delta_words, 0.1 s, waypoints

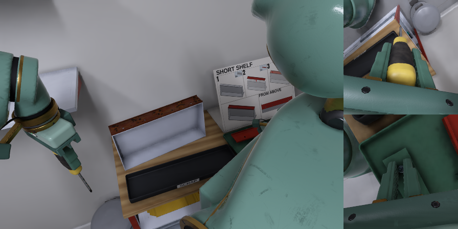R 301 683 519, -37 93 1, -5 -3 100, 10. L -255 356 270, 0 100 0, -85 0 52, 29. Base. Camera 1568, -5 66 75, 100 7 0

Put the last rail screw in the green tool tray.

R away 1 tipnear 1 close 2 L right 0 tipaway 0 close 29
